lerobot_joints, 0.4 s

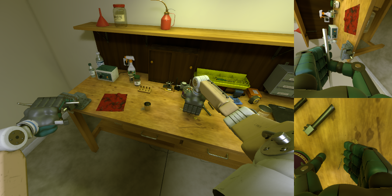R joints 23 48 59 42 -85 -146, 507 -629 36, 7 -8 -99, -64 76 -10, 59, tips 0 -72 180, 43 13 184, 14 13 184, -14 13 184, -43 13 184. L joints 19 6 109 24 -64 -14, 670 138 249, 81 -36 -46, -42 19 -89, 0, tips 0 -29 148, 43 -48 185, 14 -48 185, -14 -48 185, -43 -48 185. Torso joints 687. Camera 96 -44 694, 67 -35 -65, -46 -89 0
{"right_j1.pos": 22.7, "right_j2.pos": 47.9, "right_j3.pos": 58.6, "right_j4.pos": 41.6, "right_j5.pos": -84.7, "right_j6.pos": -146.2, "right_grip.pos": 38, "right_thumb_x.pos": 0.0, "right_thumb_y.pos": -71.6, "right_thumb_z.pos": 180.4, "right_index_x.pos": 42.7, "right_index_y.pos": 13.2, "right_index_z.pos": 183.6, "right_middle_x.pos": 14.2, "right_middle_y.pos": 13.2, "right_middle_z.pos": 183.6, "right_ring_x.pos": -14.2, "right_ring_y.pos": 13.2, "right_ring_z.pos": 183.6, "right_little_x.pos": -42.7, "right_little_y.pos": 13.2, "right_little_z.pos": 183.6, "left_j1.pos": 18.6, "left_j2.pos": 6.4, "left_j3.pos": 108.5, "left_j4.pos": 23.7, "left_j5.pos": -64.5, "left_j6.pos": -13.9, "left_grip.pos": 0, "left_thumb_x.pos": 0.0, "left_thumb_y.pos": -28.7, "left_thumb_z.pos": 148.3, "left_index_x.pos": 42.7, "left_index_y.pos": -47.7, "left_index_z.pos": 185.3, "left_middle_x.pos": 14.2, "left_middle_y.pos": -47.7, "left_middle_z.pos": 185.3, "left_ring_x.pos": -14.2, "left_ring_y.pos": -47.7, "left_ring_z.pos": 185.3, "left_little_x.pos": -42.7, "left_little_y.pos": -47.7, "left_little_z.pos": 185.3, "t1.pos": 686.6}

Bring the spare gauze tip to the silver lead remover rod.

{"right_j1.pos": 23.0, "right_j2.pos": 46.9, "right_j3.pos": 56.7, "right_j4.pos": 40.6, "right_j5.pos": -82.7, "right_j6.pos": -147.1, "right_grip.pos": 38, "right_thumb_x.pos": 0.0, "right_thumb_y.pos": -72.0, "right_thumb_z.pos": 180.1, "right_index_x.pos": 42.7, "right_index_y.pos": 13.1, "right_index_z.pos": 183.6, "right_middle_x.pos": 14.2, "right_middle_y.pos": 13.1, "right_middle_z.pos": 183.6, "right_ring_x.pos": -14.2, "right_ring_y.pos": 13.1, "right_ring_z.pos": 183.6, "right_little_x.pos": -42.7, "right_little_y.pos": 13.1, "right_little_z.pos": 183.6, "left_j1.pos": 18.7, "left_j2.pos": 6.4, "left_j3.pos": 108.5, "left_j4.pos": 23.6, "left_j5.pos": -64.5, "left_j6.pos": -13.9, "left_grip.pos": 0, "left_thumb_x.pos": 0.0, "left_thumb_y.pos": -34.1, "left_thumb_z.pos": 145.5, "left_index_x.pos": 42.7, "left_index_y.pos": -36.7, "left_index_z.pos": 184.0, "left_middle_x.pos": 14.2, "left_middle_y.pos": -36.7, "left_middle_z.pos": 184.0, "left_ring_x.pos": -14.2, "left_ring_y.pos": -36.7, "left_ring_z.pos": 184.0, "left_little_x.pos": -42.7, "left_little_y.pos": -36.7, "left_little_z.pos": 184.0, "t1.pos": 686.5}
